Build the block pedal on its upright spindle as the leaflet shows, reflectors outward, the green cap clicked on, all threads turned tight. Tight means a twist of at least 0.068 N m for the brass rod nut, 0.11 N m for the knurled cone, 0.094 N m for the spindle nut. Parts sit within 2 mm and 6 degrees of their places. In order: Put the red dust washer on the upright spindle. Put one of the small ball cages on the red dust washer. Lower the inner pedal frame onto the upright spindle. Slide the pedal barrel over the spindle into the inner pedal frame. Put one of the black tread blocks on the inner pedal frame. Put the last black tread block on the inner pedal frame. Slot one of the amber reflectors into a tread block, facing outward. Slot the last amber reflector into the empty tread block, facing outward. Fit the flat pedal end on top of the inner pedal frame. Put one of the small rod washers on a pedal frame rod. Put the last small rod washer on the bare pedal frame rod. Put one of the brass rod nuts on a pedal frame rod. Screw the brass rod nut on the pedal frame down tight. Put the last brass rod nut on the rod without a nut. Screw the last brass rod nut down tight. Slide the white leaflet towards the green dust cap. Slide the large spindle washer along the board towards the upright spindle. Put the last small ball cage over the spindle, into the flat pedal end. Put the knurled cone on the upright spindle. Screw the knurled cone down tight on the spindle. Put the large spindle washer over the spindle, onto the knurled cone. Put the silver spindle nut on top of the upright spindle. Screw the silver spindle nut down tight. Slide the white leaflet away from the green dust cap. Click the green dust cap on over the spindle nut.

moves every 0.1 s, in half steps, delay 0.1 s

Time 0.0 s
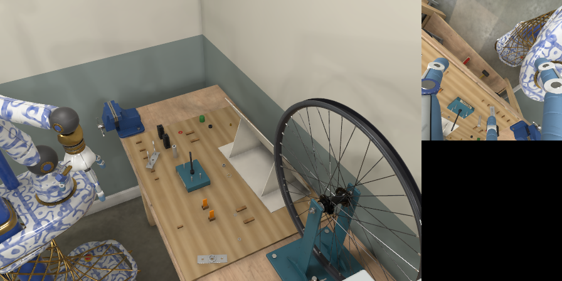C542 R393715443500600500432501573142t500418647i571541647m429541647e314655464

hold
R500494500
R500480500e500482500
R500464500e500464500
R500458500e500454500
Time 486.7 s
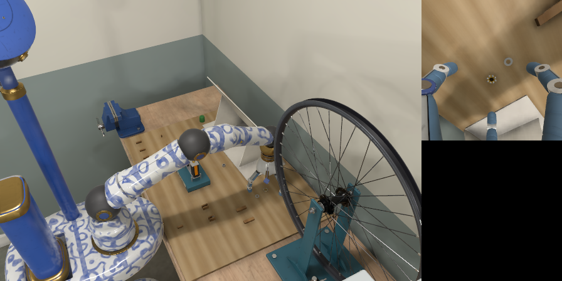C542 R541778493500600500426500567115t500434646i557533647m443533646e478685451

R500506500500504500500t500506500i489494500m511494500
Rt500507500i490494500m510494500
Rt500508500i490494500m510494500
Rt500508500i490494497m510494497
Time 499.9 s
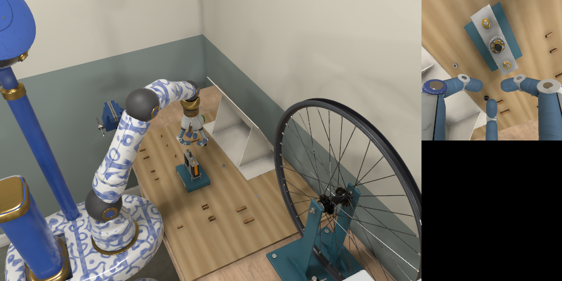C542 R470751531500600500417500556032t500476633i521512633m479512633e443654459

R524532605
R524534605
R520540599
R517560584
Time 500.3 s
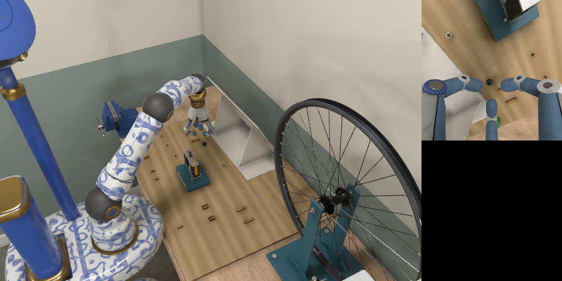C542 R475758553500600499417500556032t500476633i521512633m479512633e450670477

R514576559
R507580531
R503572511
R502554501
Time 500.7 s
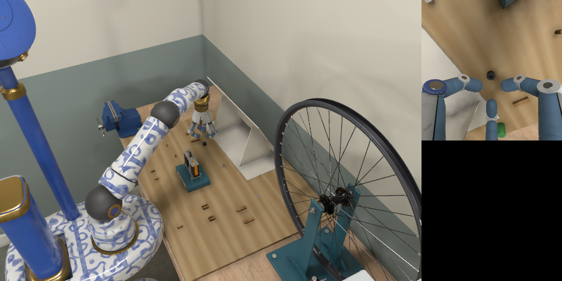C542 R477775563500600500417500556032t500476633i521512633m479512633e452688490

R500534500
R500516500500500500500
hold
hold
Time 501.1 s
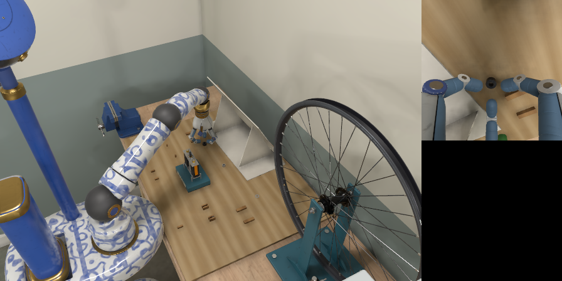C542 R477780563500600500417500556032t500476633i521512633m479512633e453690491

hold
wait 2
R501504498
R501508498
R501510498
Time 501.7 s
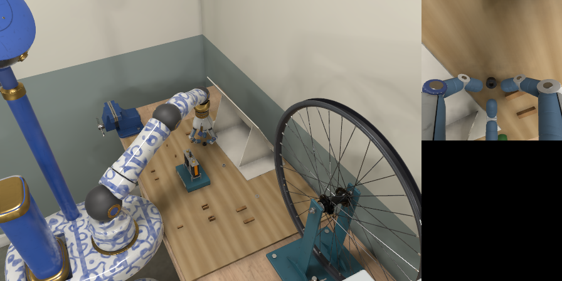C542 R477780563500600500417500556032t500476633i521512633m479512633e453690491

R499512497
R499512497
R500512500
R500510500
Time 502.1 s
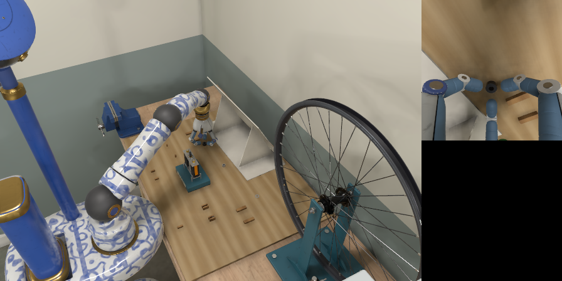C542 R477782563500600500417500556032t500476633i521512633m479512633e453691491

R500510500
R500512500
R500512500
R500512500
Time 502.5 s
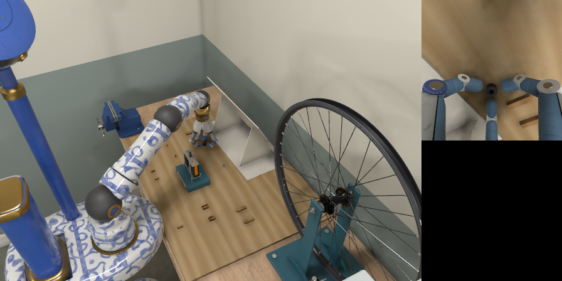C542 R477785563500600500417500556032t500476633i521512633m479512633e453693491

R501510498
R500498500
R500498500
hold
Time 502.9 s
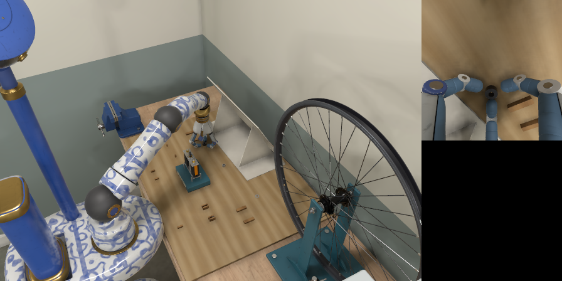C542 R477786563500600500417500556032t500476633i521512632m479512632e454693491

hold
hold
hold
R501498498t500504500i497498500m503498500
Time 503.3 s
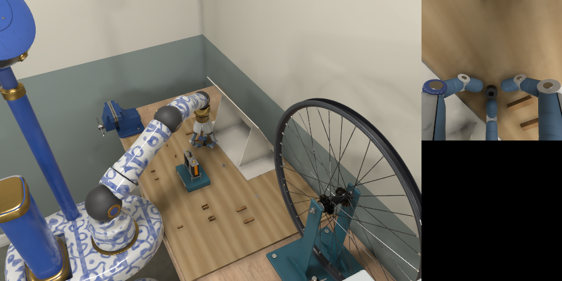C542 R477786563500600500417500556032t500476633i521512633m479512633e453693491

R501496498t500506500i495497500m504497500
Rm505497500
Rt500504500i495497500m505498500
Rt500503500i495497500m505498500
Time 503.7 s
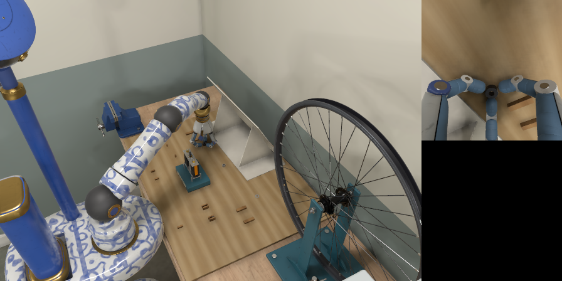C542 R477785563500600500417500556023t500481633i517510633m483510633e454693491

Rt500503500i495497500m505497500
Rt500504500i495497500m505497500
Rt500500499i498499498m502499498
Rt500502498i496498496m504498496
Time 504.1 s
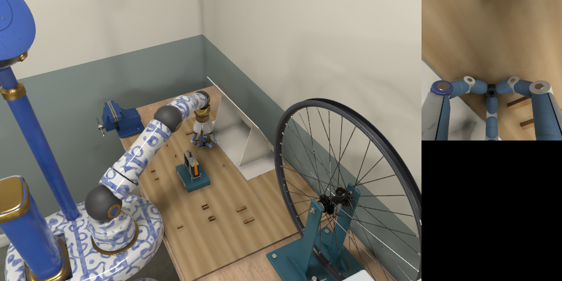C542 R477785563500600500417500556015t500484633i513507634m487508634e453693491

Rt500502497i495497495m505497495
Ri495498497m504498497
Ri496498498
R500496500
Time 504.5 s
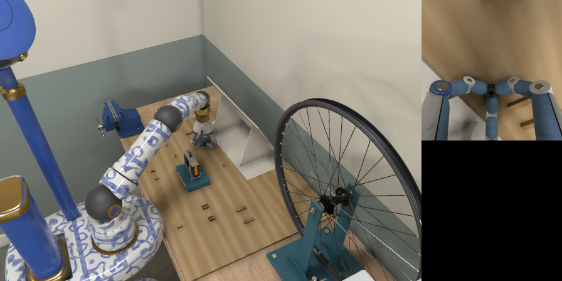C542 R477785563500600500417500556015t500484632i513507632m487507632e454693491

R500480500
R499460497
R497438485
R492424469
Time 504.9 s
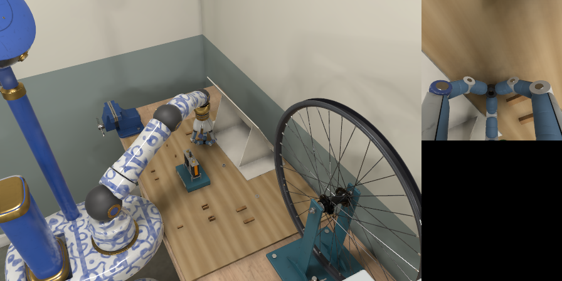C542 R477781563500600500417500556015t500484632i513507632m487507632e453690490

R487426443
R483436425
R481442416499500502500
R480446413
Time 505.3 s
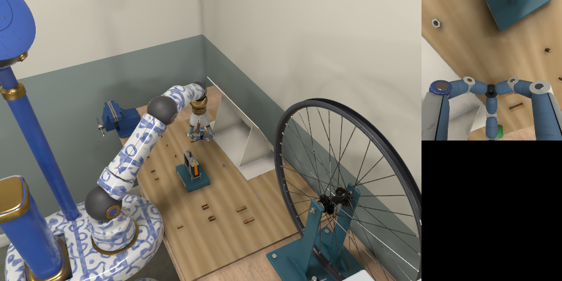C542 R474765550501600501417500556015t500484632i513507632m487507632e450670476

R481448411
R481448411
R480448413
R481450416
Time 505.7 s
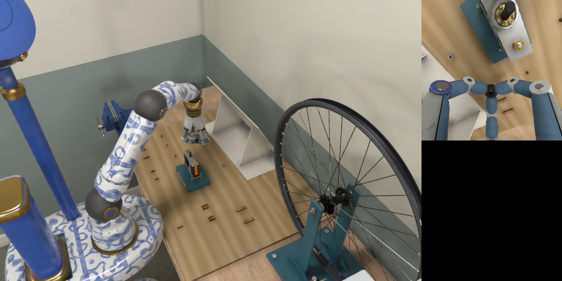C542 R470754532501600501417500556015t500484632i513507632m487507632e444655460

R483454425
R483462437
R488472453
R493482467
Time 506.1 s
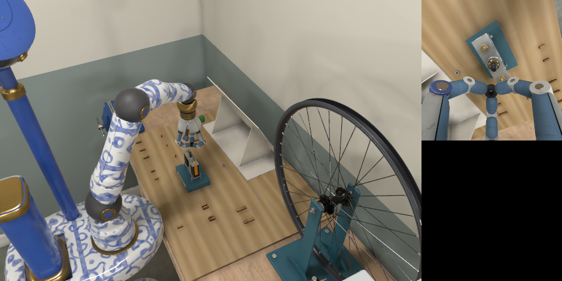C542 R467745517501600501417500556015t500484632i513507632m487507632e435647450

R498490483i496497497
hold
hold
hold
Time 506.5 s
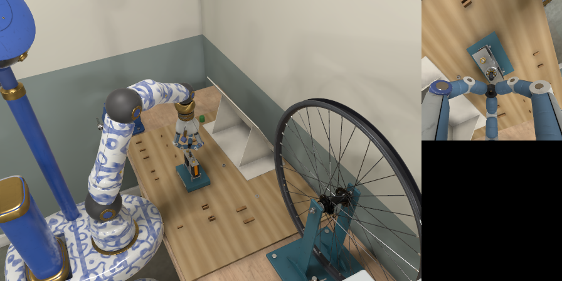C542 R466744514500600500417500556015t500484632i513507632m487507632e434646448

R500500500
R499504497
R500508496
R500510496
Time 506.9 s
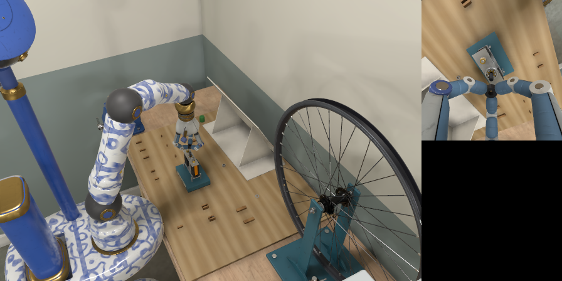C542 R466745514500600500417500556015t500484632i513507632m487507632e434646448

R498510495
R498510495
R498510495
R499508497
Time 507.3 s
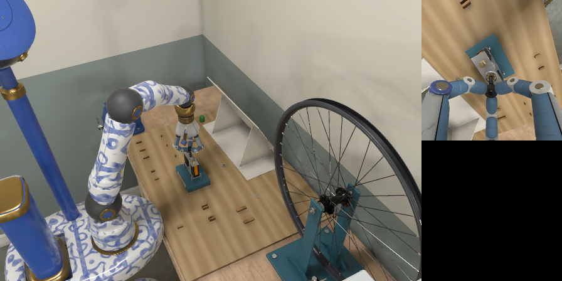C542 R466747513500600500417500556015t500484632i513507632m487507632e434646448

R501506498
R500506500
R500506500
hold
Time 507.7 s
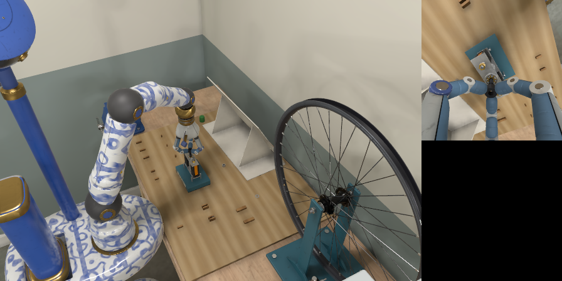C542 R466748513500600500417500556015t500484632i513507632m487507632e435647449

R500504500
hold
R500504500
R500504500m503497498
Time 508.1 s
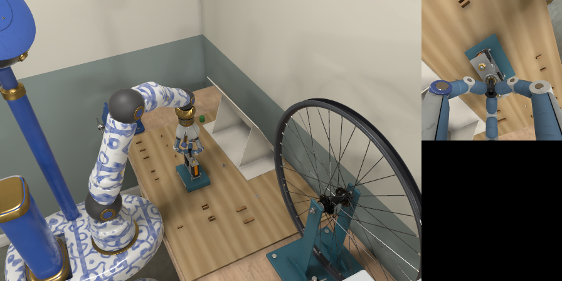C542 R466749513500600500417500556015t500484632i513507632m487507632e435647449

R499506497
R501508498
R500508500
R500510500
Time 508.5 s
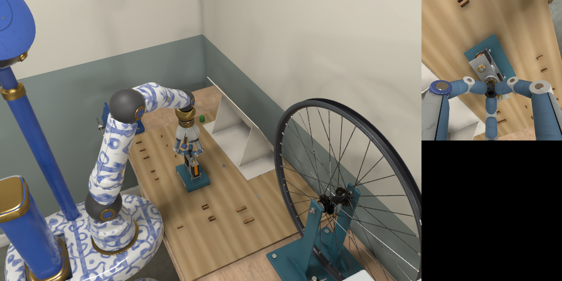C542 R466751513500600500417500556015t500483632i513507632m487507632e435647449

R500512500
R500512500
R500510500
R500508500
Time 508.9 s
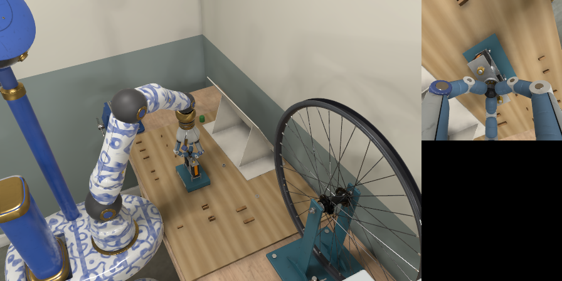C542 R466753513500600500417500556015t500483632i513507632m487507632e437648450

hold
hold
R500502500500504500500
R500502500500512500500t500504498i494496496m506497496
R501502498500546500500t500506497i493495495m508496495
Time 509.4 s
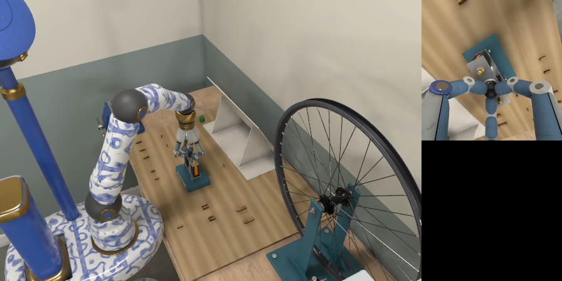C542 R466754513500600500418500557015t500484632i513507632m487507632e437648450

R501502498500584500500i492495495
R500502500500602500500
R498502499500606500500
R499502497500608500500
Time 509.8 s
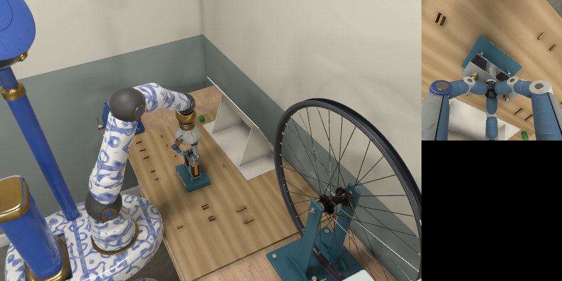C542 R466754513500600500463500593014t500484631i513506632m487507631e434647452

R498502499500608500500
R498500499500606500500
R498500499500606500500
R498502499500606500500
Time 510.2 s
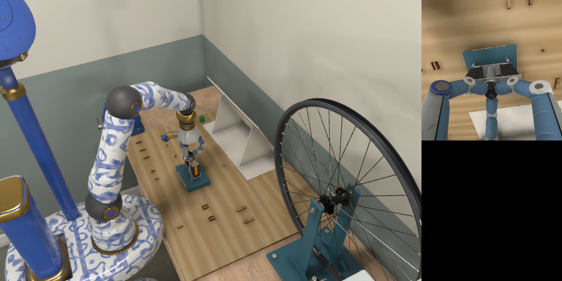C542 R466754513500600500530500595014t500484631i513507632m487508632e432647453

R498500499499606497500
R498500499498606499500
R498500499500606500500
R498500499501606498500
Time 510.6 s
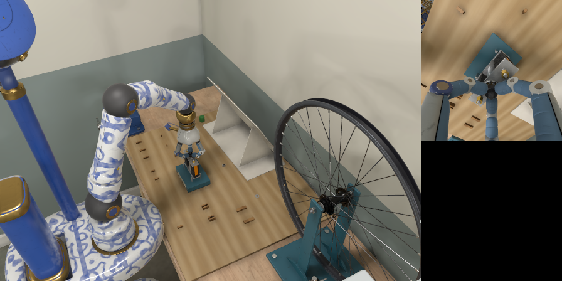C542 R466754513500600500588500548014t500484631i513507632m487508632e429647455

R497500501501608498500
R497500501500606500500
R497500501500606500500
R497500501498606499500
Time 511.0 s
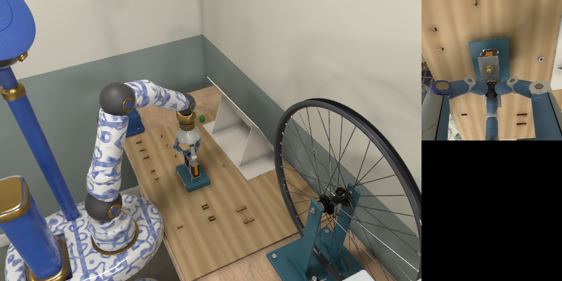C542 R466754513500600500593500464014t500484631i513507632m487508632e426647457

R497500501500606500500
R499500502500606500500
R499500502500606500500
R499500502498604499500m507493495
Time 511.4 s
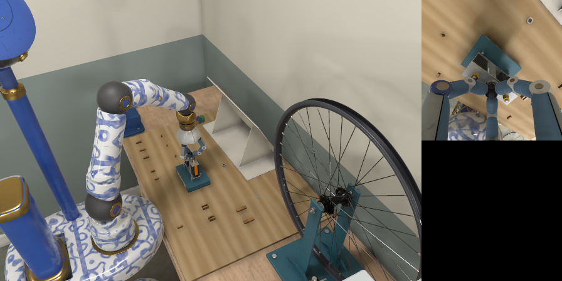C542 R466754512500600500550500413014t500485631i513507632m487508632e425647458

R499500502499598497500
R499500502501562498500
R499500502500524500500
hold
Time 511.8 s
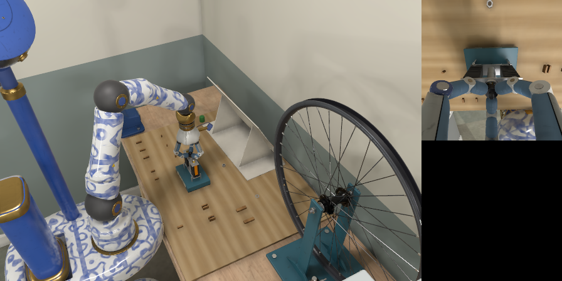C542 R466754512500600500488500401014t500485631i513507632m487507632e422647460

hold
R499496502500496500500t500504498i494496496m506496496
R499494502500486500500t500501500i498499499m502499499
R501494503500450500500t500499500i501500500m499500500
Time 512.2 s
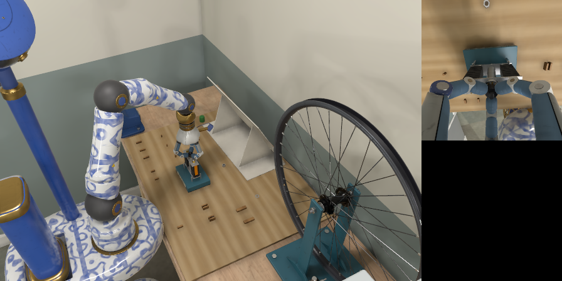C542 R466754512500600500487500401014t500484632i513507632m487507632e422647460

R501496503500412500500i501500500m499500500
R499498502500392500500t500498499i501500499m498501499
R500498500499390502500t500497500i502500499m498501499
R500498500499390502500i502501499m498502499
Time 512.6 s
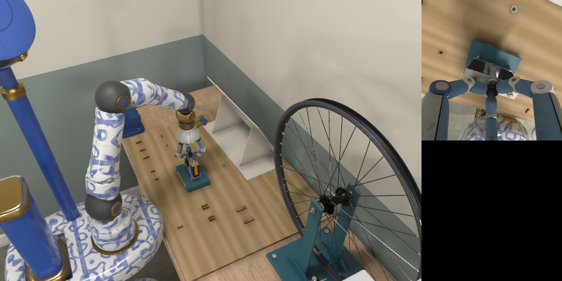C542 R466753513500600500539500408018t500483632i515508633m485508632e424647459

R500500500502390501500
R500500500502390501500i502502500m499501500
R500500500500390500500t500499501m499501501
R500500500499390502500
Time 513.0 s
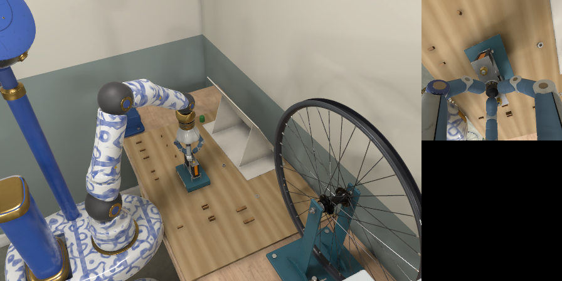C542 R466753513500600500593500464022t500481632i517509632m483509632e426647457

R500500500499392502500
R500500500500392500500
R500500500500390500500
R500500500499390502500
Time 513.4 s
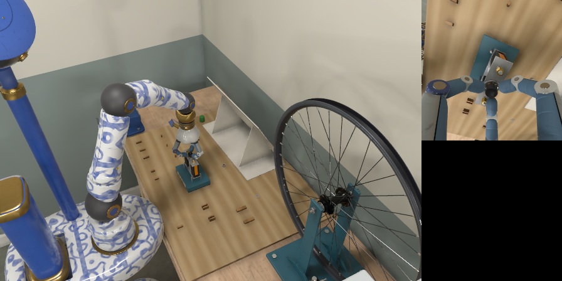C542 R466753513501600500586500550024t500480633i518510632m483510632e429647455

R501500498499390502500
R500500500501390503500
R500500500502390501500
R500500500500390500500
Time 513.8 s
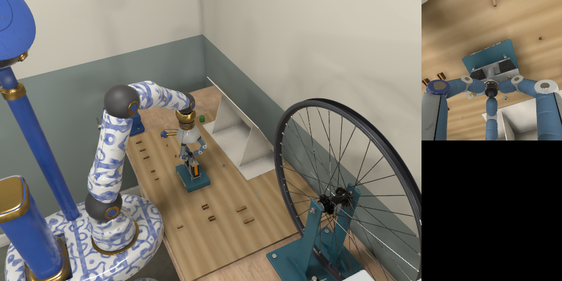C542 R466753513500600500533500594024t500480633i518510632m483510632e431647454

R500500500500392500500
R500500500500392500500
R500500500500390500500
R500498500499390502500
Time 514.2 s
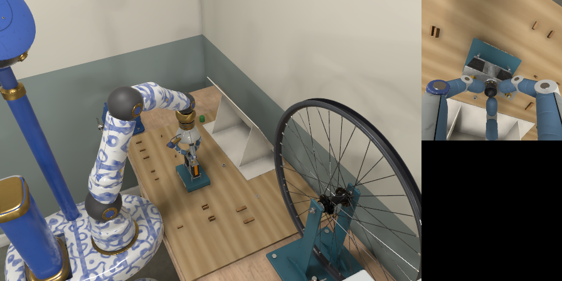C542 R466753513500600500447500585024t500480633i518510632m483510632e435647451

R501498498499390502500
R501500498500392500500
R498500499502390501500
R497500501502390501500
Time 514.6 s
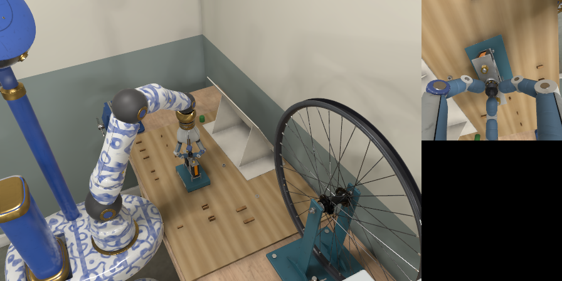C542 R466753513500600500405500531024t500480633i518510632m483510632e437648450

R500500500500398500500
R500500500500434500500
R500500500
hold
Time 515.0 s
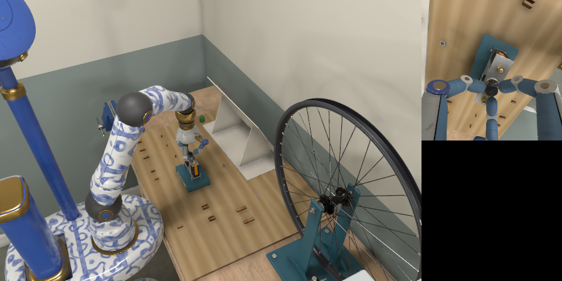C542 R466753513500600500407500464024t500480633i518510632m483510632e441649447

hold
R500502500500504500500t500506500i496498500m504498500
R500502500500506500500
R500502500500508500500m504498500
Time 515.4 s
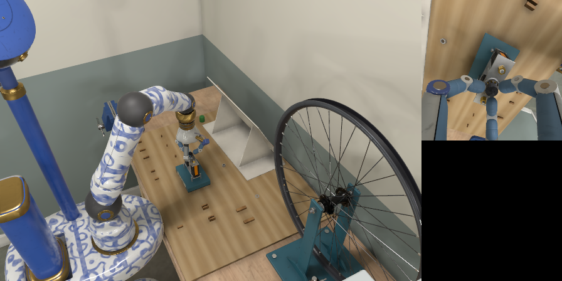C542 R466753513500600500407500464021t500482633i516509632m484509633e441649448

R500500500500514500500t500499499m504497500
R500500500500548500500i501500500m504497500
R500500500500586500500m504497500
R500500500500606500500t500503499i497498498m502498498
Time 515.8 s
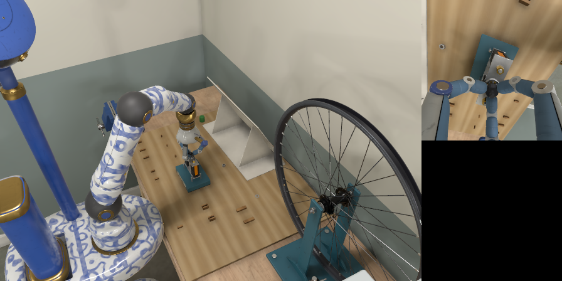C542 R466753513500600500401500488017t500482632i516509633m488507633e439649449

R501500498498608499500t500506498i493496496m505496495
R501500498498608499500t500508496i490495494m507495493
R501498498500610500500
R501498498500610500500i493496495
